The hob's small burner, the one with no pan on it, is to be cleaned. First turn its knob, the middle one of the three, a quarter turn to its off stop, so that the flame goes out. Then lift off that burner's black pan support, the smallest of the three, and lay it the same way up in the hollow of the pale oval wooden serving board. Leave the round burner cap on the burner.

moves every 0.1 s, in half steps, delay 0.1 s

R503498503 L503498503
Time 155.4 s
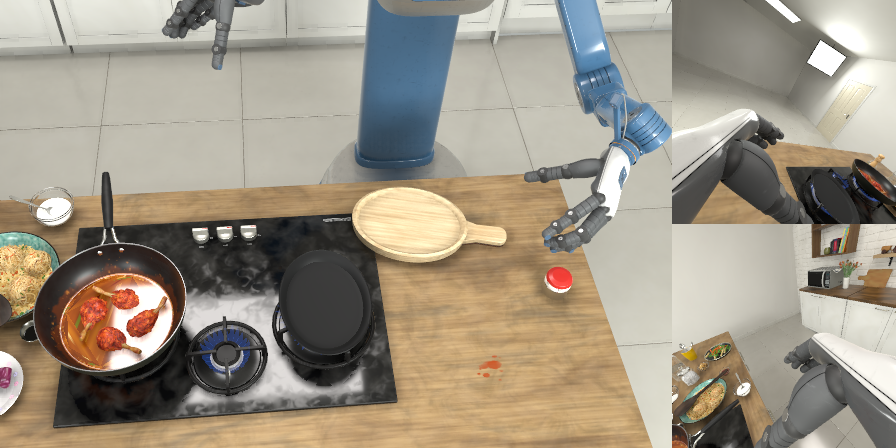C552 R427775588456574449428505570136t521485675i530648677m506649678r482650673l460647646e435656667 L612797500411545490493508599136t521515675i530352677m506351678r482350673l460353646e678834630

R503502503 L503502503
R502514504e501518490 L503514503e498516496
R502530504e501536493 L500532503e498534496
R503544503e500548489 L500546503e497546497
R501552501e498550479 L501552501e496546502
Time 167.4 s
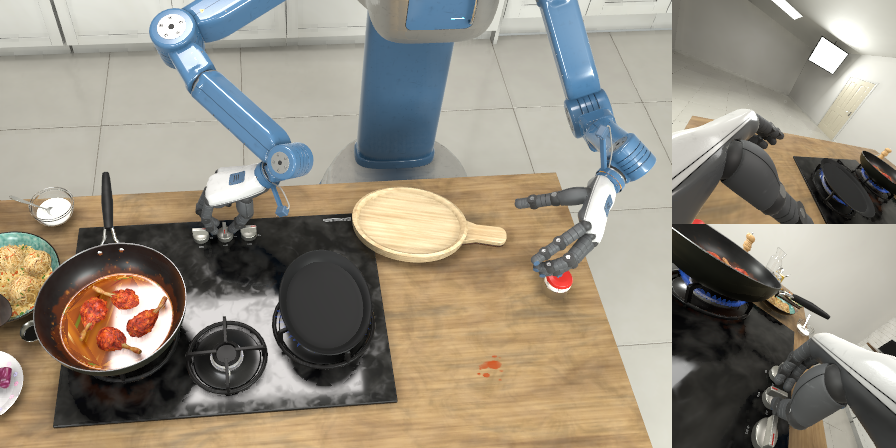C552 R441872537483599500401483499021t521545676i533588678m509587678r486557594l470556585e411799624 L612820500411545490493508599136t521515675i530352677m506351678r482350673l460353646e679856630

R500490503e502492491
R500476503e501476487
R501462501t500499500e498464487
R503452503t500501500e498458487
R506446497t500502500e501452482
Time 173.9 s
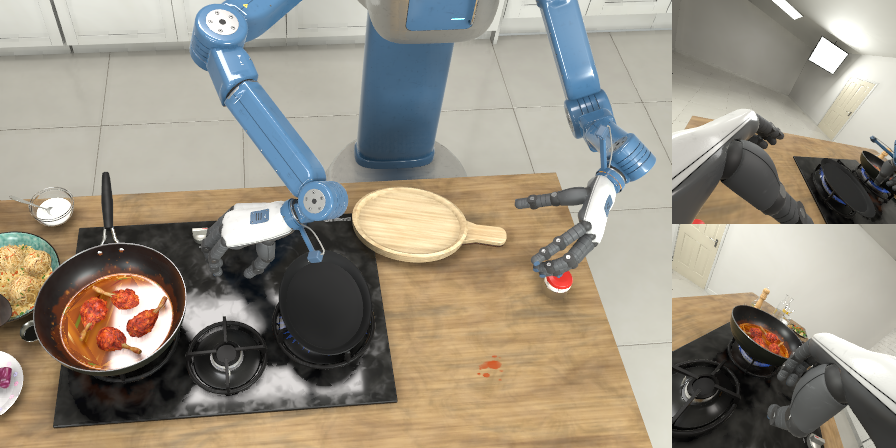C552 R454844486470595494405470497046t521532676i530600678m506600678r482601673l461604655e443765585 L612820500411545490493508599136t521515675i530352677m506351678r482350673l460353646e678857630

R505500480499500501500
R505500480497500503500
R505502483497498503500
R505504483
R503504481
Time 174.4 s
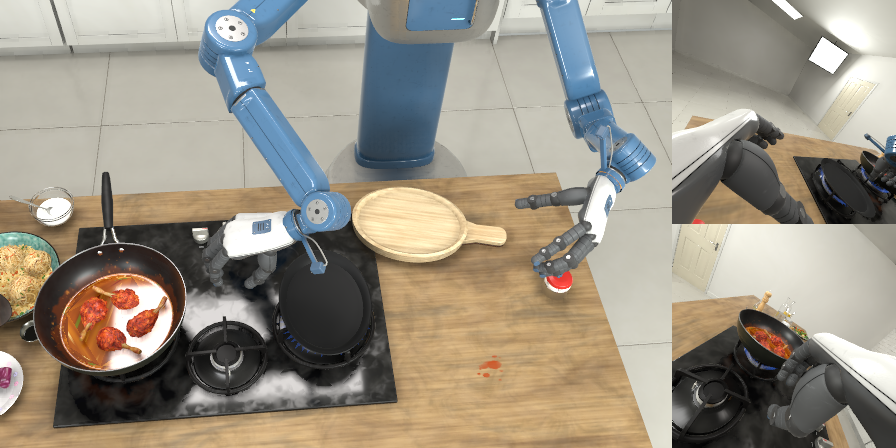C552 R454845480469595494405469496046t521532676i530600678m506600678r482601673l461604655e448766581 L612820500411545490493508599136t521515675i530352677m506351678r482350673l460353646e678857630

R503506481497500503500
R502506483
R502508483497498503500
R501508484
R502512486
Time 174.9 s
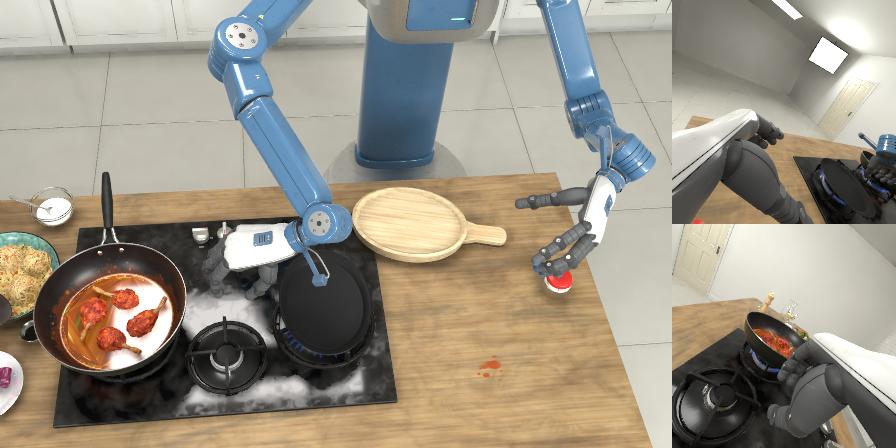C552 R454848474467594493406467496046t521532676i530600678m506600678r482601673l461604655e453769579 L612820500411545490493508599136t521515675i530352677m506351678r482350673l460353646e678857630

R501512487497500503500
R501514487
R500514489497498503500
R498510490
R500504497
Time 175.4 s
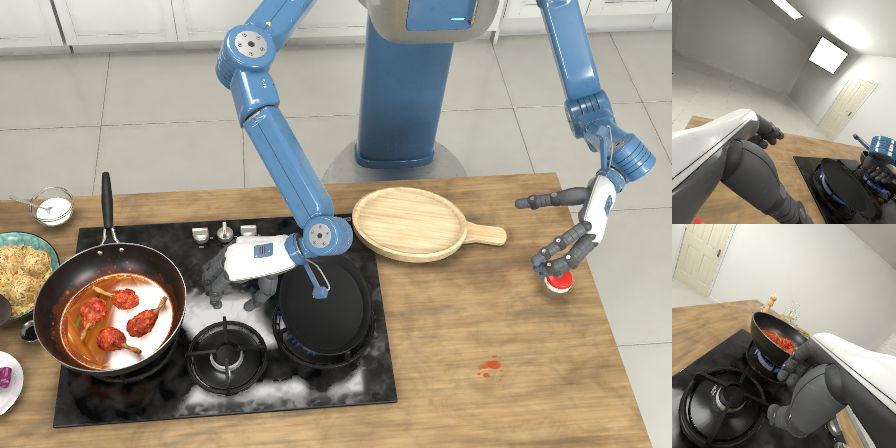C552 R454852470466594492406465496046t521532676i530600678m506600678r482601673l461604655e457772576 L612820500411545490493508599136t521515675i530352677m506351678r482350673l460353646e678857630

R501498501499500501500
hold
hold
R499506499
R497514494
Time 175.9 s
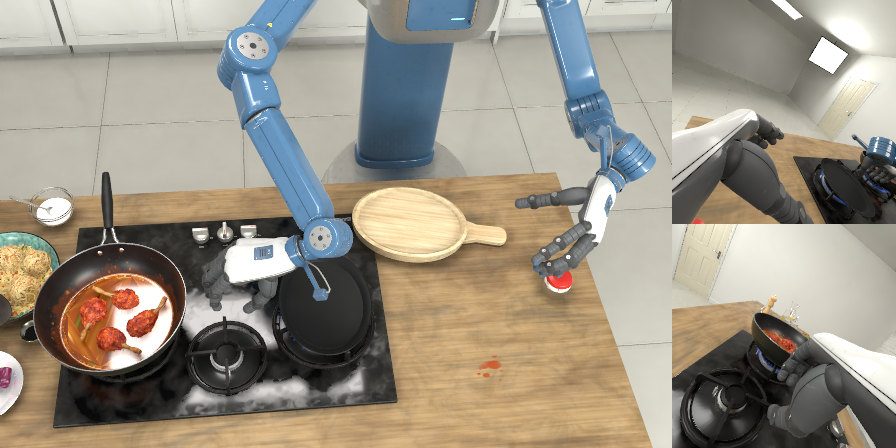C552 R454853470465593491406465496046t521532676i530600678m506600678r482601673l461604655e458772576 L612820500411545490493508599136t521515675i530352677m506351678r482350673l460353646e678857630

R497520492
R498518493499500501500
R497516494
R498512496
R499506499
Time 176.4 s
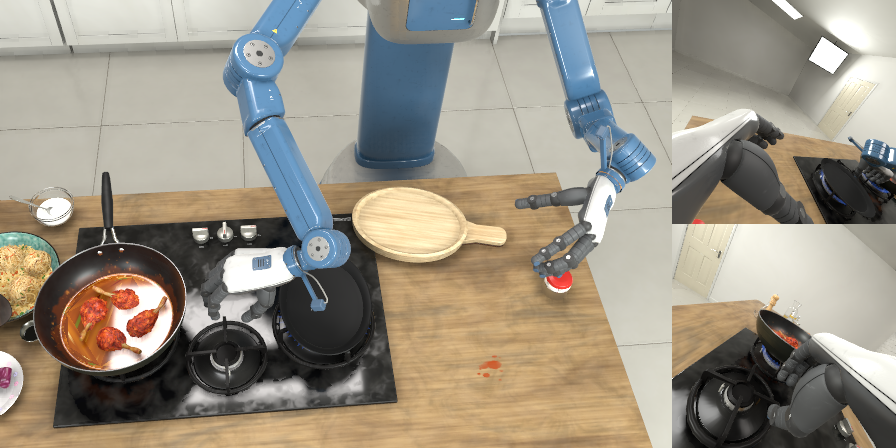C552 R452858467465593491407464496046t521532676i530600678m506600678r482601673l461604655e461776575 L612820500411545490493508599136t521515675i530352677m506351678r482350673l460353646e678857630

hold
hold
hold
hold
hold
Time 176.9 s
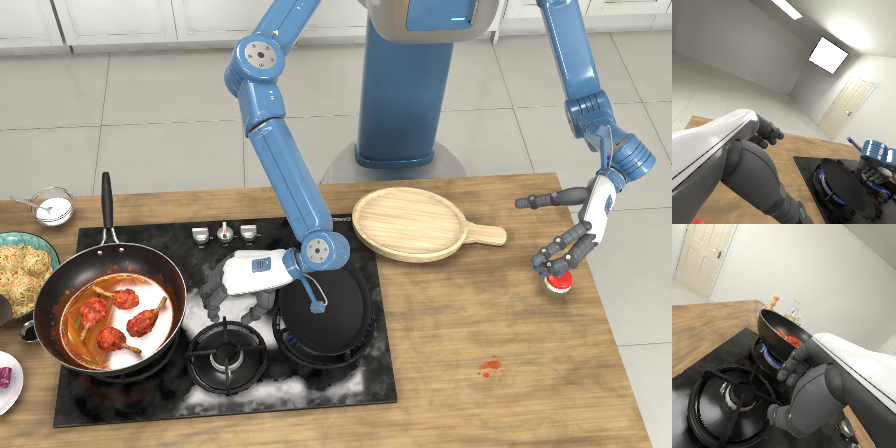C552 R452859467465593491407464496046t521532676i530600678m506600678r482601673l461604655e461776575 L612820500411545490493508599136t521515675i530352677m506351678r482350673l460353646e678857630

R500496503
hold
hold
R502496504
hold
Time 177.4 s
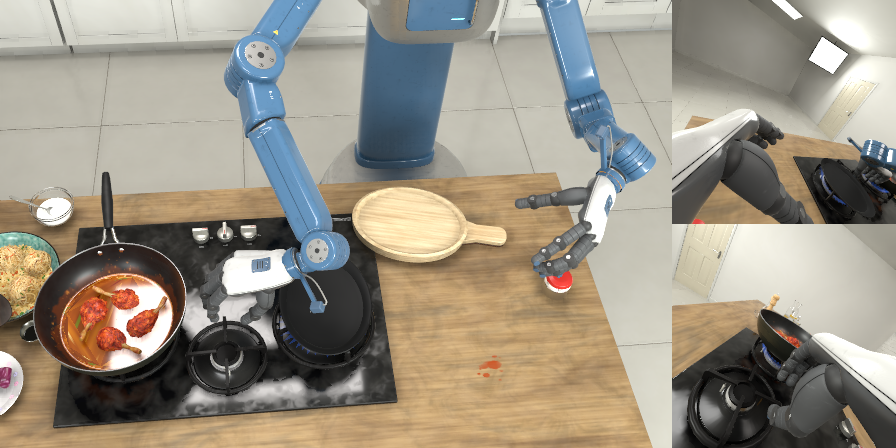C552 R452859467465593491407464496046t521532676i530600678m506600678r482601673l461604655e461776575 L612820500411545490493508599136t521515675i530352677m506351678r482350673l460353646e678857630

R499498504t500501500i500497499m500499500r500498500l500499500
R493508502t500504500i500494499m500495500r500495500l500496500
R487522499501498501500i500495500r500495500l500495500
R483534498t500504500i500497500m500495500r500495500l500495500
R483540498499498501500t500503500i500496500m500495500r500495500l500495500
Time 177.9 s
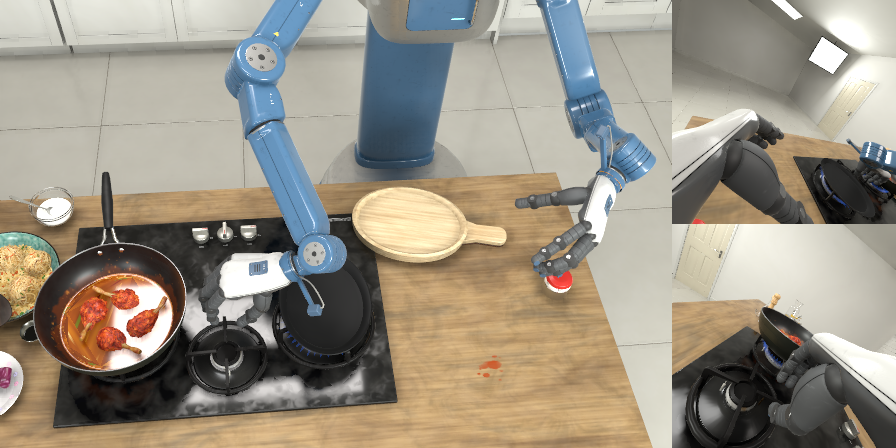C552 R450863466464593492407464495037t522536676i530594678m506595678r482595673l461599655e462779575 L612820500411545490493508599136t521515675i530352677m506351678r482350673l460353646e678857630

R489538500t500503500i500496500m500495500r500495500l500495500
R496530502497498500500t500504500i500496500m500495500r500495500l500495500
R500520503t500504500i500496500m500495500r500495500l500495500
R502518504500498500500t500504500i500496500m500495500r500495500l500494500
R502508504t500504500i500496500m500495500r500495500l500494500
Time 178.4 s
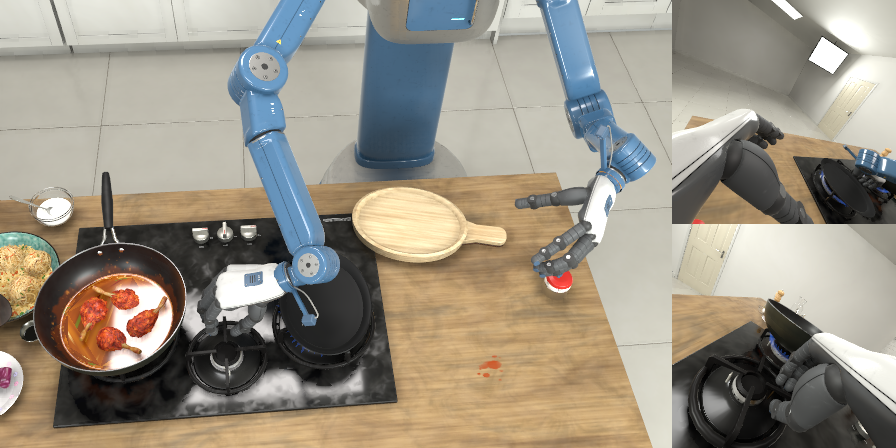C552 R448872466465593490407464494024t522542676i530588678m506587678r482587673l461591655e463783575 L612820500411545490493508599136t521515675i530352677m506351678r482350673l460353646e678857630

Rt499504500i500496500m500495500r500495500l500494500
Rt499504500i500496500m500495500r500495500l500494500
Rt500504500i500496500m500495500r500495500l500494500
Rt500504500i500495500m500495500r500495500l500494500
Rt500504500i500495500m500495500r500495500l501494500
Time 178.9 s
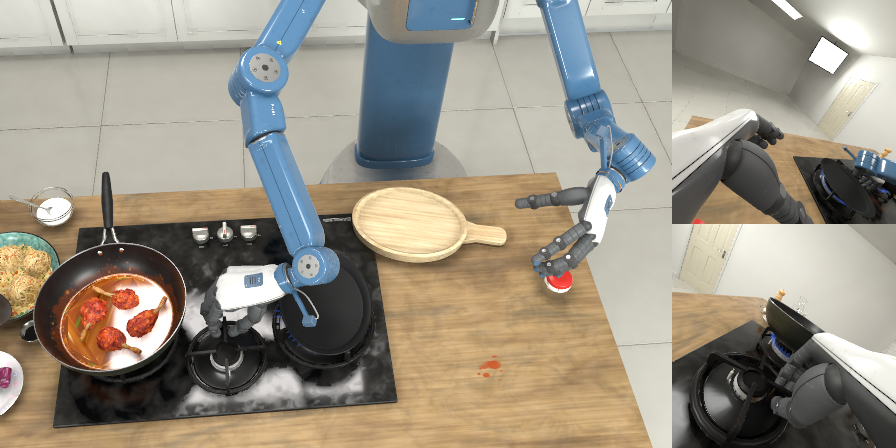C552 R448872466465593490407464494009t521549676i530580678m506578678r482578673l460580655e463784575 L612820500411545490493508599136t521515675i530352677m506351678r482350673l460353646e678857630

Rt500504500i500495500m500495500r500495500
Rt500505500i500495500m500496500
Rt500505500i500495500m500500499r500499499
Rt500505500
Rt500502500m500501500
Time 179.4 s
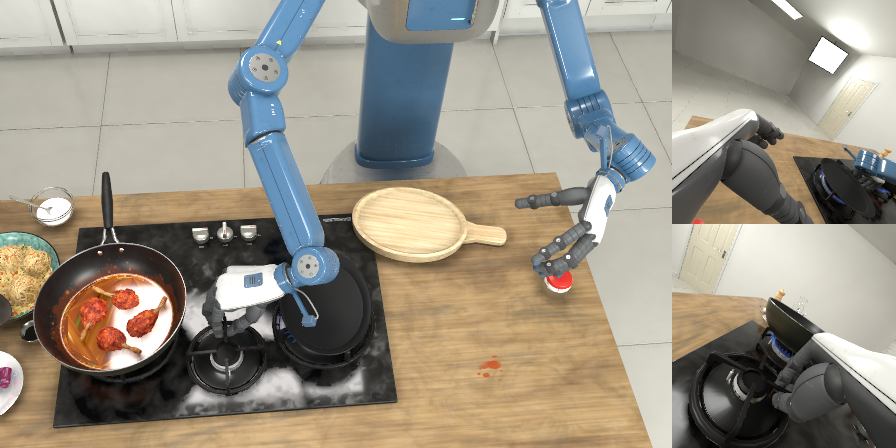C552 R448872466465593490407464494000t521554677i530575679m506576678r482575672l461577655e463784575 L612820500411545490493508599136t521515675i530352677m506351678r482350673l460353646e678857630

Rt501509497i500494498m500496499r500499500l500497500
Rt502519493i499489496m500493498r500498499l500496500
R503496503t503527489i499484493m500491496r501496498
hold
Rm501492497
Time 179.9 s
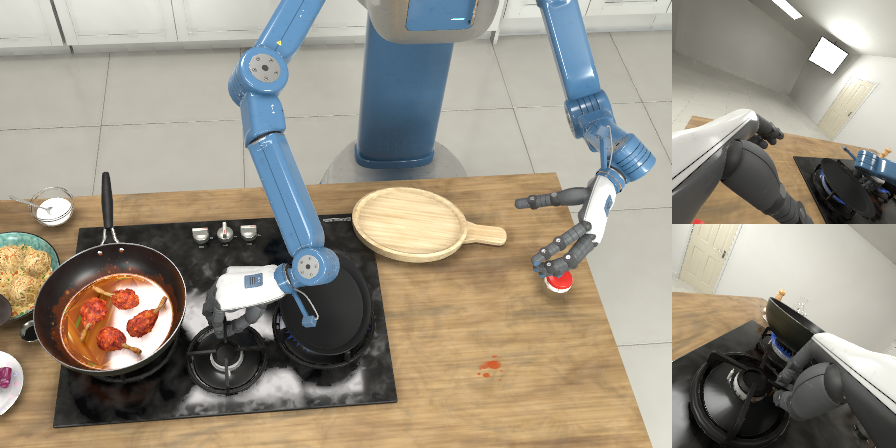C552 R448873466464593491407464493000t522558676i531573678m505574677r483574672l461573655e463784575 L612820500411545490493508599136t521515675i530352677m506351678r482350673l460353646e678857630

R504494501i498485494r500498500
hold
R504486501i497484493
R504476501499500499500
R504464501r501497499
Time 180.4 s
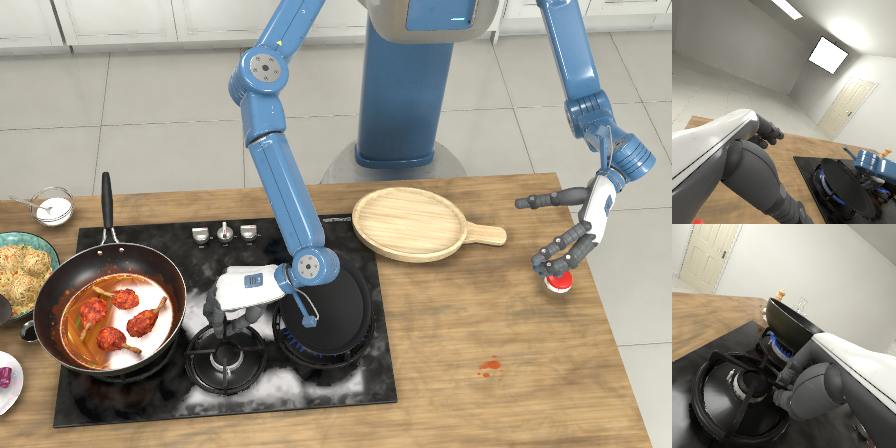C552 R448871466465593490407464493000t521559675i529573678m506571677r482574672l461573655e463783575 L612820500411545490493508599136t521515675i530352677m506351678r482350673l460353646e679857630

R504460501t503521492i500485494m500496498
R507452501t503522492i500484494m500496498r500498499
R511440497t503524490i499483493
R515424492m500495497
R518418492r500499500
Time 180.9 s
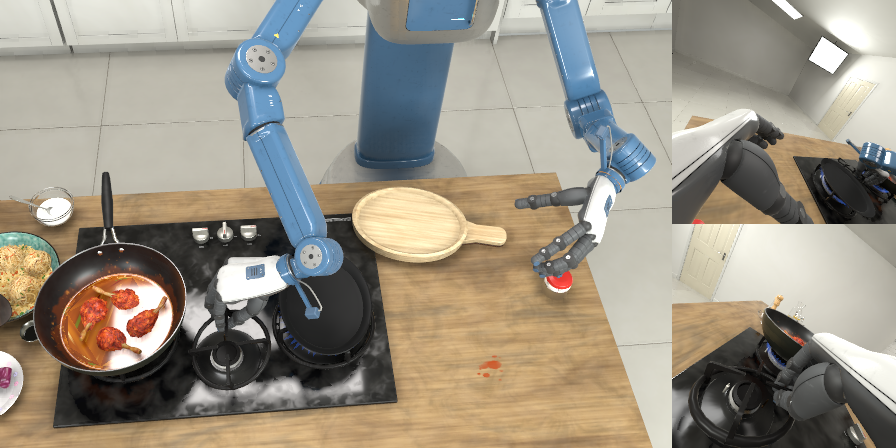C552 R450859464465593491407464493000t521559675i530573678m506570677r482573672l461573655e462776574 L612820500411545490493508599136t521515675i530352677m506351678r482350673l460353646e679857630

R518426492
R513444495
R508464497
hold
hold
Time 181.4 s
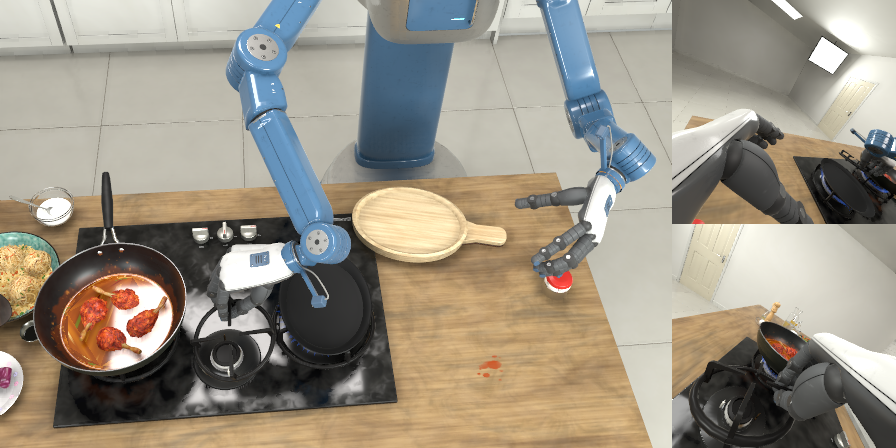C552 R453847462465593491407464493000t521559675i530573678m506570676r482573672l461573655e463771574 L612820500411545490493508599136t521515675i530352677m506351678r482350673l460353646e678857630

hold
R506474508
R512452514496498499500
R521426519
R528416529497496500500
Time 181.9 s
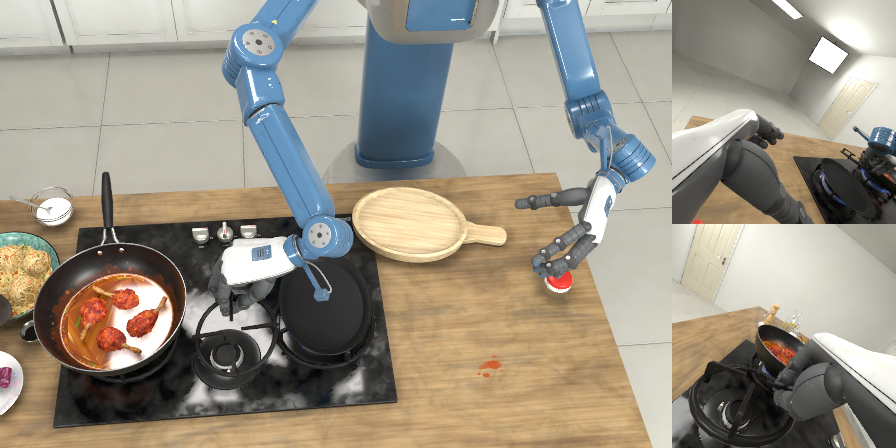C552 R454840464465593489407464493000t521559675i530573678m506570676r482573672l461573655e459766575 L612820500411545490493508599136t521515675i530352677m506351678r482350673l460353646e679857630

R549420545499490499500
R565440565500488500500
R575466578500486500500
R583486581501486499500e484476512
R583500584501486499500t504524491i498482492m501495497e493472507
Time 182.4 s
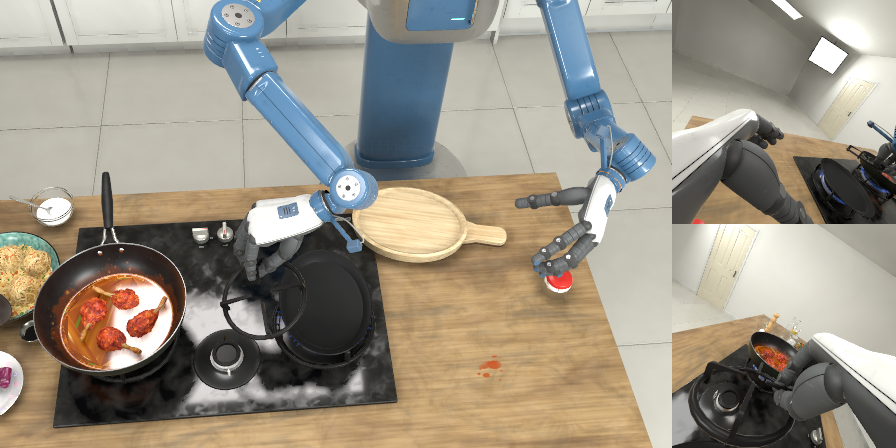C552 R471828480466593484409463483000t521559675i530573678m506570676r482573672l461573655e449756581 L612820500411545490493508599136t521515675i530352677m506351678r482350673l460353646e679857630

R586504584501486499500e499476504
R583504584501486499500e511464500
R583502584503486497500e513470498
R584502586503486497500e521468495
R583506587503486497500e527468492
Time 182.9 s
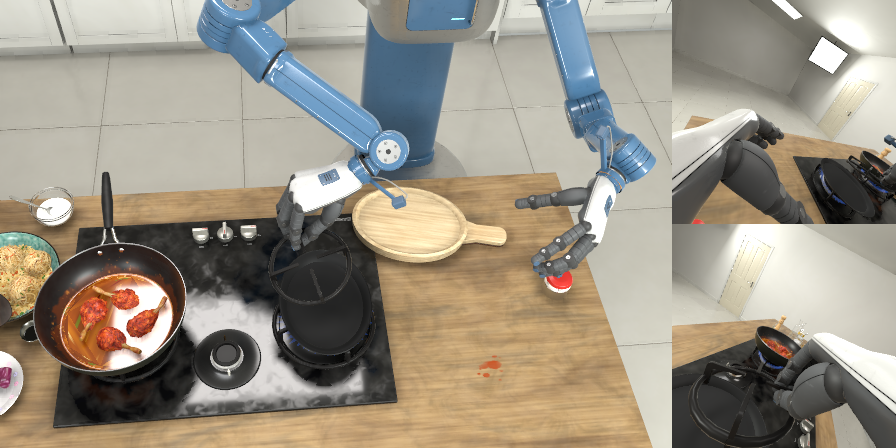C552 R492830501469593479412463470000t521559676i530573678m506570676r482573672l461573655e449747583 L612820500411545490493508599136t521515675i530352677m506351678r482350673l460353646e678857630

R583504584501486499500e533472487
R583504584503486500500e545466484
R583504584503486500500e554464482
R584504586503486497500e562456483
R583504587503486497500e564462483
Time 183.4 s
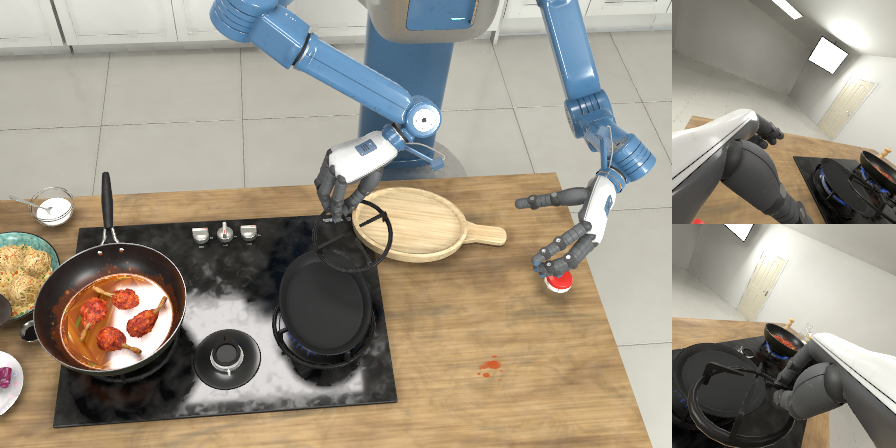C552 R514832523471593475417463458000t521559676i530573678m506570676r482573672l461573655e460737580 L612820500411545490493508599136t521515675i530352677m506351678r482350673l460353646e678857630

R583506587501486499500e576456483
R581512586503484500500e583468481
R581516583501484499500e595466482
R580530582503486497500t505524490m500496498e595486479
R574540576503486497500e600496480
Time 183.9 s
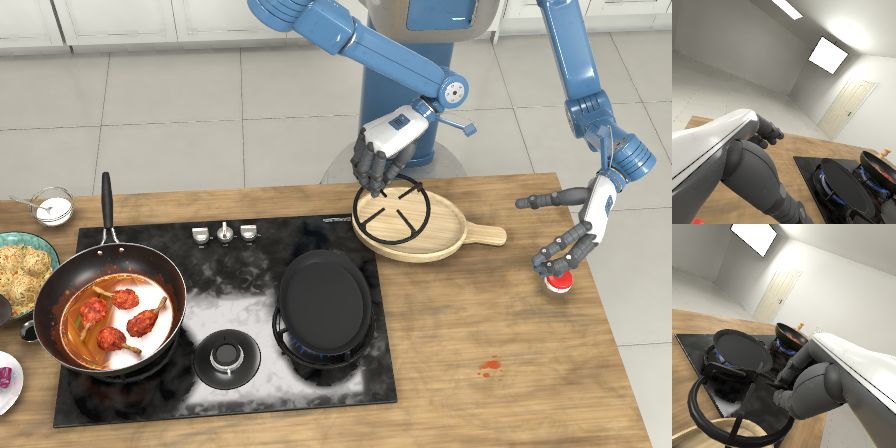C552 R535837544475592471423463447000t521559676i530573678m506570676r482573672l461573655e483728575 L612820500411545490493508599136t521515675i530352677m506351678r482350673l460353646e678856630

R558554564503488500500e594504480
R540558548501488499500e576520483
R522550529501492499500
R508536512501494499500
R500516506
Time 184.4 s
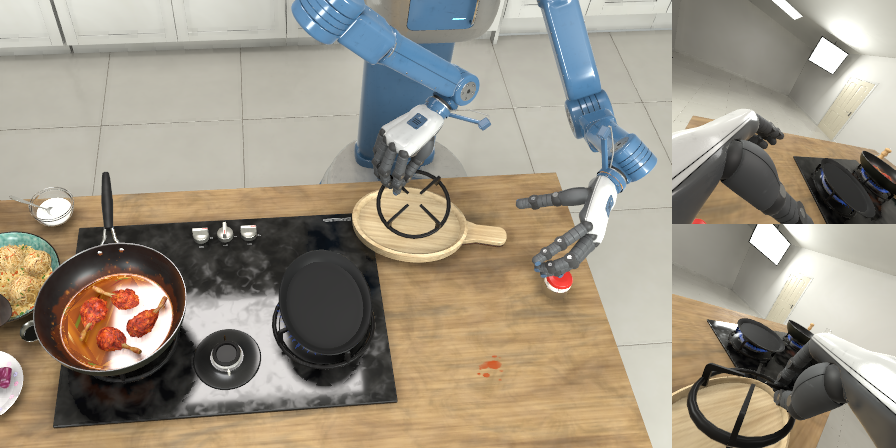C552 R545850554477592470429463440000t521559675i530573678m506570676r482574672l461573655e500733571 L613820500411545490493508599136t521515675i530352677m506351678r482350673l460353646e678857630

hold
hold
R500494503500500497500
R499498501
R496514502500500497500
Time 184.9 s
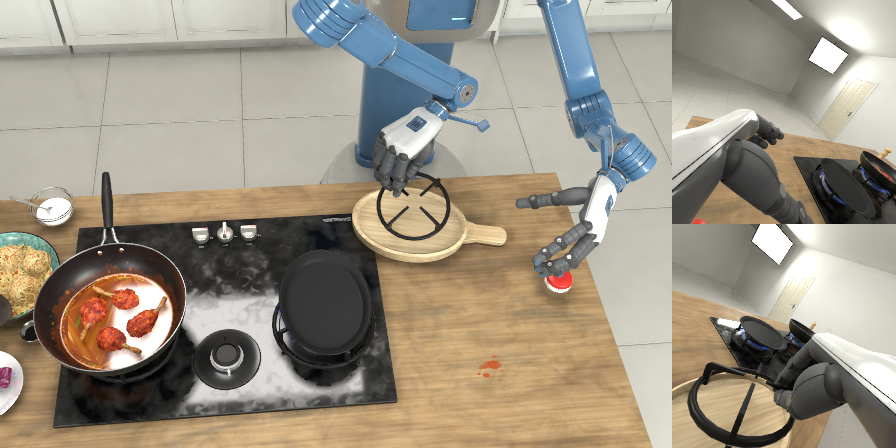C552 R545851554478593470429464440000t521559675i530573678m506570676r482574672l461573655e500733571 L613820500411545490493508599136t521515675i530352677m506351678r482350673l460353646e678857630

R494530503
R494540503
R497542506
R500542511t506523491i497481492
R504540517500502497500
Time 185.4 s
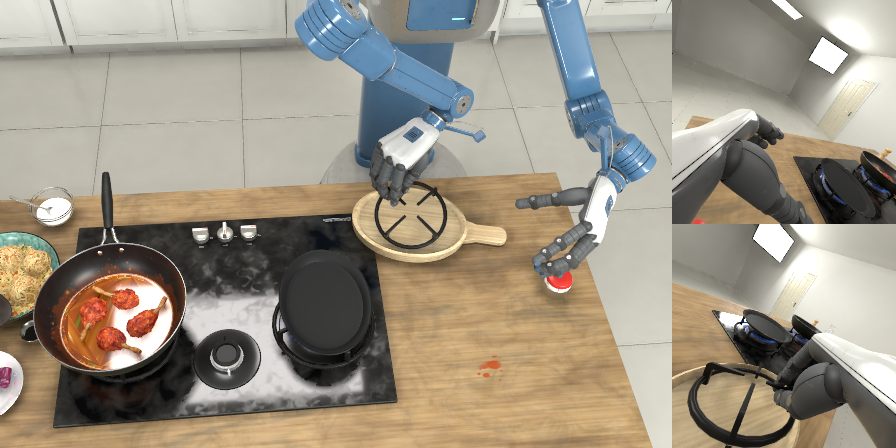C552 R544862555478593471429464439000t521559675i529573678m506570676r482574672l461573655e502742568 L612820500411545490493508599136t521515675i530352677m506351678r482350673l460353646e678857630

R504532517
R505526515501500499500t506525491i501485494
R505522513
R503520511
R499510507t506524490i499482493m500494497
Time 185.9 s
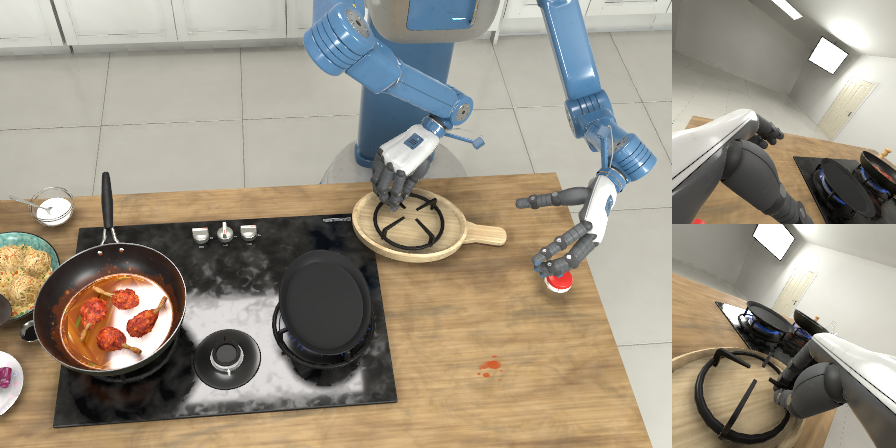C552 R546869557478593471429464440000t522560676i529574678m506571677r482574672l461573655e506748567 L613820500411545490493508599136t521515675i530352677m506351678r482350673l460353646e678857630

hold
R497508503t505523490i499482493m501492496
hold
R499508504501500499500t504517493i499487495m501494497
R499508504t501506498i499495498m500498499r500499500
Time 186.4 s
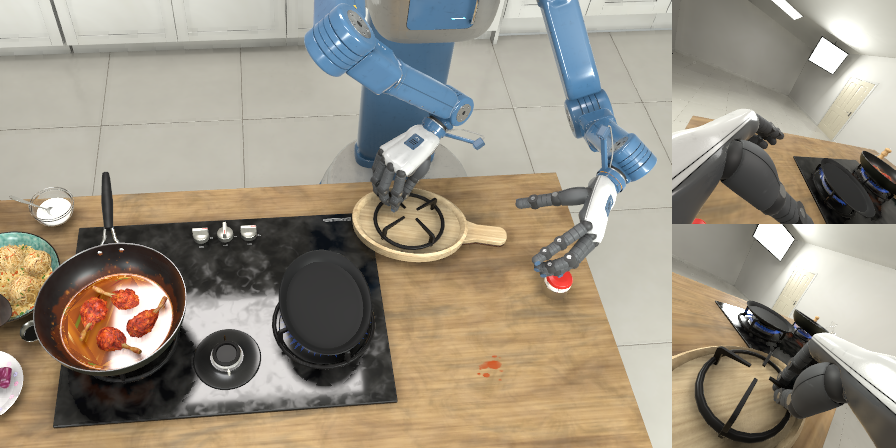C552 R546870558478593471429464439000t522560675i531574679m507570677r482574672l461573655e506749566 L613820500411545490493508599136t521515675i530352677m506351678r482350673l460353646e678857630

R499508504t499500500i499500500m499501500r500501500
Rt500499500i499501500l500501500
Rt500499500m499501500r500501500l500502500
Rt500499500i499501500m500501500r500501500l500502500
Rt501497500i500503500m500503500r500504500l500504500
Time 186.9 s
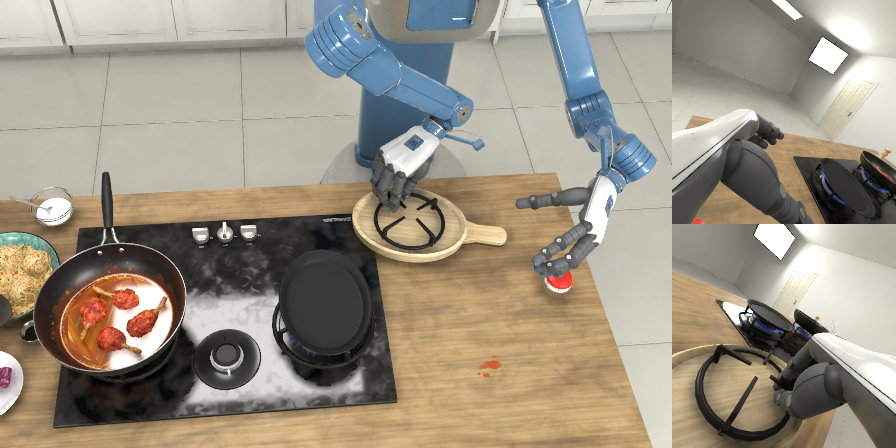C552 R546871558478593472429465439000t521558676i529576679m505573677r481576672l461574655e506749566 L613820500411545490493508599136t521515675i530352677m506351678r482350673l460353646e678857630

Rt500493500i500504499m500509500r500506500l500507500
Rt500489501i501514501m500511500r501507500l500509500
Rt500487501i500513500m500513500r501509499l500513500
Rt500486501i500507499m500516501r501511500l500512500
Rt500486501m500513501r500509501
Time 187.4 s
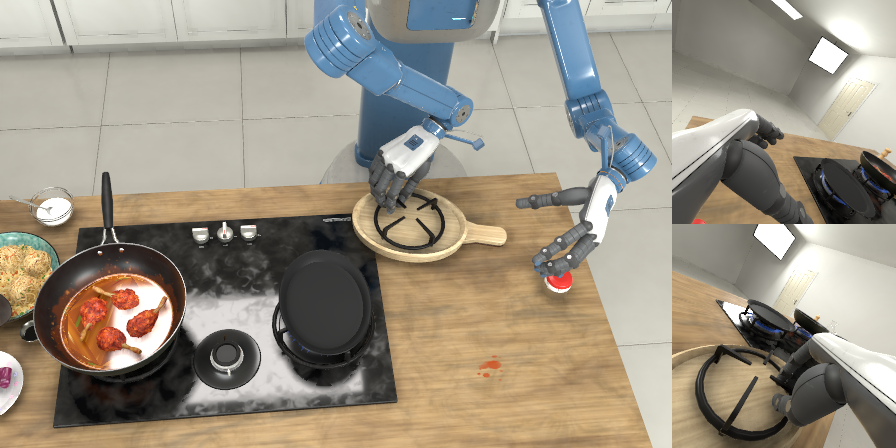C552 R546871558478593471429465439019t522549675i529589678m506589676r483588671l461590655e506749566 L613820500411545490493508599136t521515675i530352677m506351678r482350673l460353646e678857630

Rt499487502r500503501
Rt499488502m500504501r500499501
Rt499488502m500501501
Rt499488502m500500501
Rm500498501
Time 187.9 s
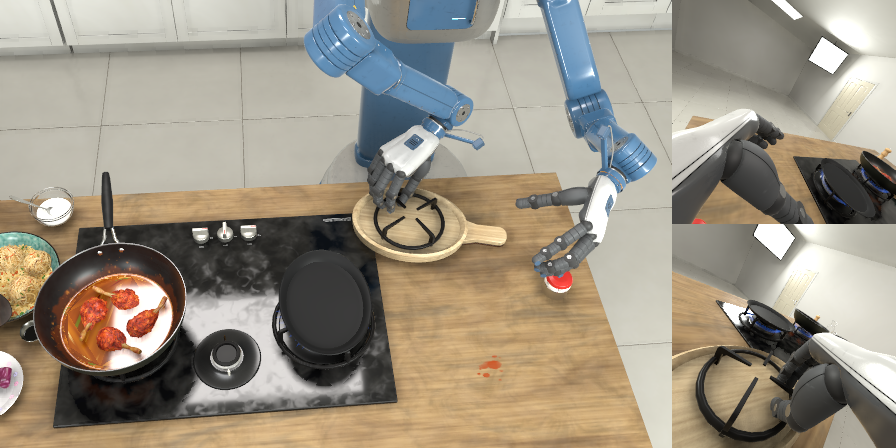C552 R546870558479593471429465439027t522544675i529589678m506595677r483590673l461593655e506749566 L613820500411545490493508599136t521515675i530352677m506351678r482350673l460353646e678857630

Rt499488503m500497501
Rm500497501
Rt498488503m500497501
Rm500497500
hold
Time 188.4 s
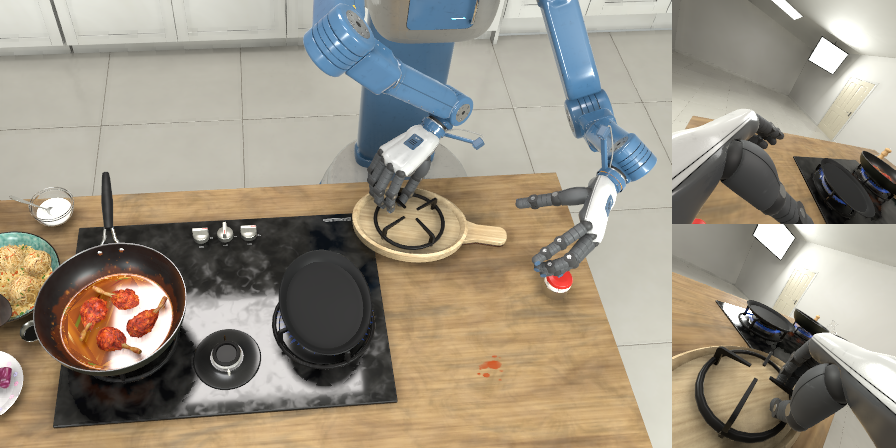C552 R546870558479593471428465439025t522543676i529589678m506591679r483590673l461593655e506749566 L613820500411545490493508599136t521515675i530352677m506351678r482350673l460353646e678857630

R499504504m500498499
R500494506t498487502
R503480508
R506466508t498490502
R509456508t500503500
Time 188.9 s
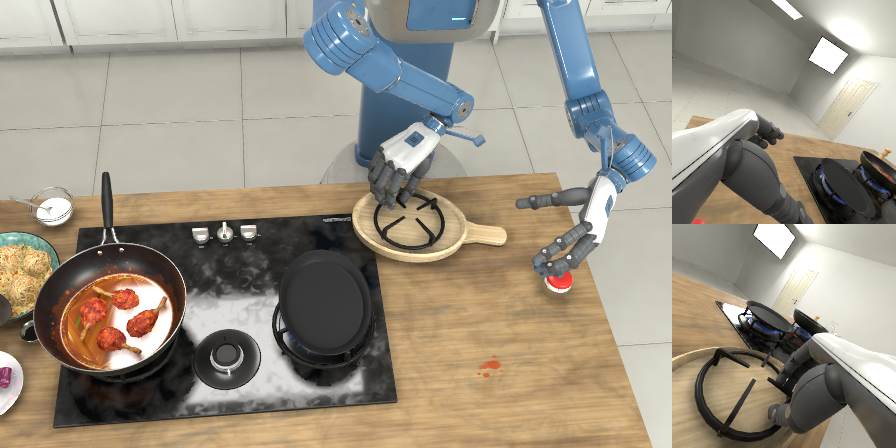C552 R547866559479593472429465439037t520531678i529589678m506589678r483590673l461593655e506746567 L613820500411545490493508599136t521515675i530352677m506351678r482350673l460353646e678857630

R513442512t501511499
R519430515t501512498
R530420517
R536418520
R536426520
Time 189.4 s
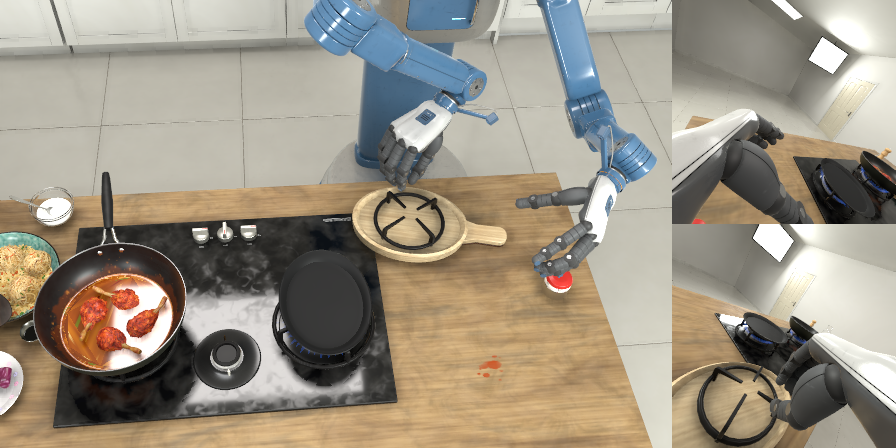C552 R553848562479593471428465439025t521543677i529589678m506589678r483590673l461593655e507734570 L612820500411545490493508599136t521515675i530352677m506351678r482350673l460353646e678857630

R532436516t500501500
R525454512
R516468509
R506484505
R500494503
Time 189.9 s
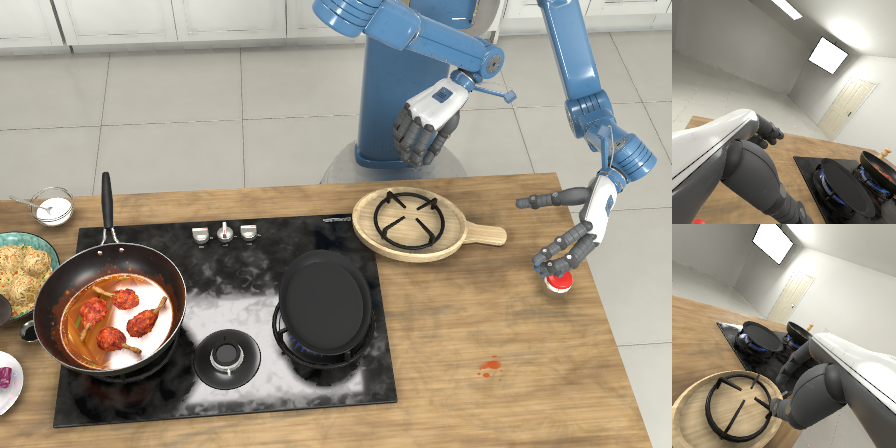C552 R559837565478593472429465440024t521543677i529589678m506589678r483590673l461593655e509727572 L613820500411545490493508599136t521515675i530352677m506351678r482350673l460353646e678857630

hold
hold
hold
hold
R496500502
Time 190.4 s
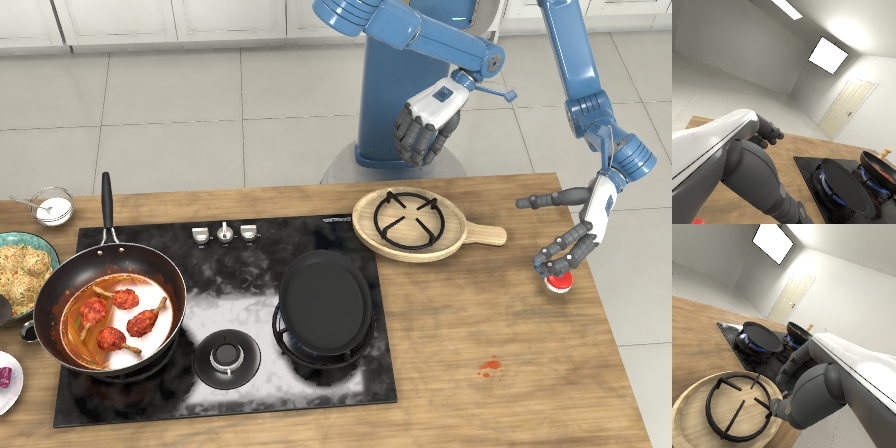C552 R559837565478593472429465439024t521543677i529589678m506589678r483590673l461593655e509728572 L613820500411545490493508599136t521515675i530352677m506351678r482350673l460353646e678857630

R493500502
hold
hold
hold
hold
